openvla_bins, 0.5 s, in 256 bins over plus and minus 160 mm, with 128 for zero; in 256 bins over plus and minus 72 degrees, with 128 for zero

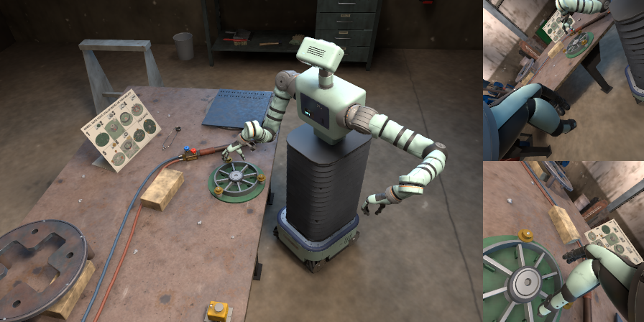R -37 -7 1839, 5 72 70, -100 7 1, 81, tips 13 -11 103, 20 88 105, 6 89 105. L 501 195 1409, 7 74 67, 97 11 -22, 19, tips 13 -24 104, 18 -56 106, 3 -55 105. Base. Camera 1361, -7 -74 -67

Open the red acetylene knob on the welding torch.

128 128 128 128 128 128 255 128 128 128 128 128 128 128 128 128 128 128 128 128 128 128 60 128 128 128 128 128 128 128 128 128 131 146 111
